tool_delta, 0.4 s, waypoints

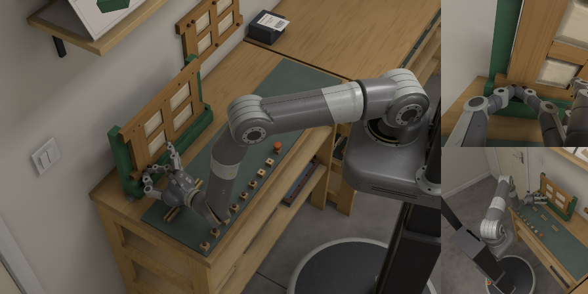R -298 1429 1163, -77 13 62, 60 -19 78, 0, tips 0 -11 176, 30 112 166, 0 8 178, -30 117 163. Base. Camera 1505, -4 75 66, 100 5 0

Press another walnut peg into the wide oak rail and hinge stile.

R499503480502496500503t500495500i500501499m500505500r500501500 B500500499
